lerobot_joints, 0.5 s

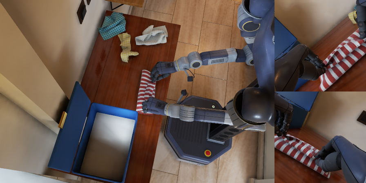R joints -3 -22 -17 105 11 -15 -7, 414 -23 41, 44 33 -84, 84 19 51, 0, tips 14 39 124, 21 50 126, 3 49 125, -13 47 121, -28 49 110. L joints 29 -29 -25 112 15 -26 -31, 419 130 43, 42 -6 -91, -90 13 -42, 0, tips 15 -39 125, 20 -51 126, 4 -50 126, -13 -47 122, -28 -49 109. Torso joints 619. Base. Camera 402 538 1233, 7 -37 -93, -97 -23 2
{"right_j1.pos": -2.8, "right_j2.pos": -22.5, "right_j3.pos": -16.7, "right_j4.pos": 104.7, "right_j5.pos": 10.6, "right_j6.pos": -15.0, "right_j7.pos": -6.5, "right_grip.pos": 0, "right_thumb_x.pos": 14.1, "right_thumb_y.pos": 39.4, "right_thumb_z.pos": 124.2, "right_index_x.pos": 20.9, "right_index_y.pos": 50.4, "right_index_z.pos": 125.7, "right_middle_x.pos": 3.3, "right_middle_y.pos": 48.7, "right_middle_z.pos": 125.1, "right_ring_x.pos": -13.0, "right_ring_y.pos": 46.9, "right_ring_z.pos": 121.5, "right_little_x.pos": -27.8, "right_little_y.pos": 49.4, "right_little_z.pos": 109.5, "left_j1.pos": 28.8, "left_j2.pos": -29.5, "left_j3.pos": -25.4, "left_j4.pos": 112.3, "left_j5.pos": 14.7, "left_j6.pos": -26.4, "left_j7.pos": -30.9, "left_grip.pos": 0, "left_thumb_x.pos": 14.8, "left_thumb_y.pos": -38.8, "left_thumb_z.pos": 124.6, "left_index_x.pos": 20.5, "left_index_y.pos": -51.0, "left_index_z.pos": 125.8, "left_middle_x.pos": 4.4, "left_middle_y.pos": -50.0, "left_middle_z.pos": 125.7, "left_ring_x.pos": -12.7, "left_ring_y.pos": -46.9, "left_ring_z.pos": 121.6, "left_little_x.pos": -27.7, "left_little_y.pos": -48.5, "left_little_z.pos": 108.8, "t1.pos": 619.1, "forward.pos": 0.0, "left.pos": 0.0, "turn_left.pos": 0.0}

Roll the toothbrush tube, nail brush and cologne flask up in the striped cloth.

{"right_j1.pos": -2.8, "right_j2.pos": -23.2, "right_j3.pos": -16.8, "right_j4.pos": 105.1, "right_j5.pos": 10.4, "right_j6.pos": -14.7, "right_j7.pos": -6.6, "right_grip.pos": 0, "right_thumb_x.pos": 19.2, "right_thumb_y.pos": 70.0, "right_thumb_z.pos": 108.9, "right_index_x.pos": 18.9, "right_index_y.pos": 31.3, "right_index_z.pos": 116.8, "right_middle_x.pos": 4.8, "right_middle_y.pos": 40.2, "right_middle_z.pos": 120.5, "right_ring_x.pos": -13.0, "right_ring_y.pos": 46.8, "right_ring_z.pos": 121.5, "right_little_x.pos": -27.7, "right_little_y.pos": 49.4, "right_little_z.pos": 109.5, "left_j1.pos": 27.8, "left_j2.pos": -30.5, "left_j3.pos": -24.3, "left_j4.pos": 112.9, "left_j5.pos": 15.4, "left_j6.pos": -26.0, "left_j7.pos": -31.5, "left_grip.pos": 0, "left_thumb_x.pos": 19.2, "left_thumb_y.pos": -70.7, "left_thumb_z.pos": 108.9, "left_index_x.pos": 19.2, "left_index_y.pos": -30.9, "left_index_z.pos": 117.1, "left_middle_x.pos": 5.0, "left_middle_y.pos": -40.9, "left_middle_z.pos": 121.0, "left_ring_x.pos": -12.7, "left_ring_y.pos": -47.6, "left_ring_z.pos": 121.6, "left_little_x.pos": -27.5, "left_little_y.pos": -48.4, "left_little_z.pos": 108.7, "t1.pos": 619.1, "forward.pos": -0.1, "left.pos": 0.0, "turn_left.pos": 0.0}
